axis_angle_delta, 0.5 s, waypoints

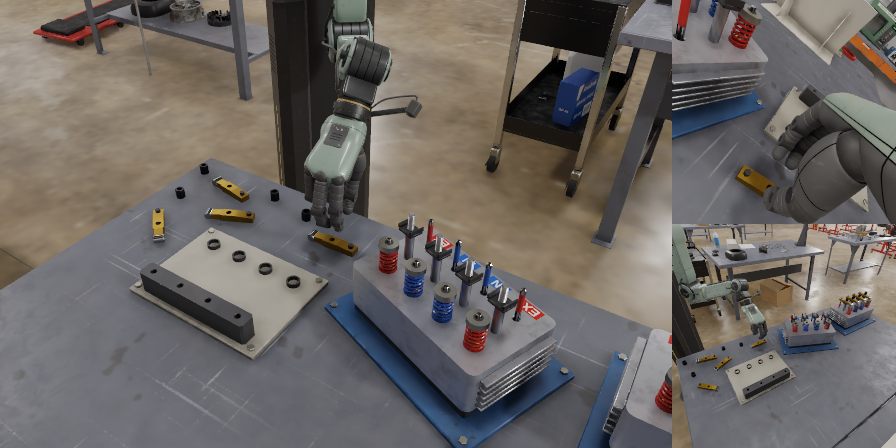R 496 -175 74, 2 -2 -100, 65 -76 3, 32, tips 19 30 149, 31 82 150, 8 82 150, -13 49 80. Base. Camera 1296 -466 703, -75 26 -61, 34 94 -1

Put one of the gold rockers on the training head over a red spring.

position: -1.0 -3.6 -0.1; rotation: -0.05 0.04 -1.00 4.2; gripper: 3.3; thumb: 0.0 0.1 0.0; index: 0.0 0.0 0.0; middle: 0.0 0.0 0.0; ring: 0.0 0.0 0.1
base: -0.5 0.0 3.8
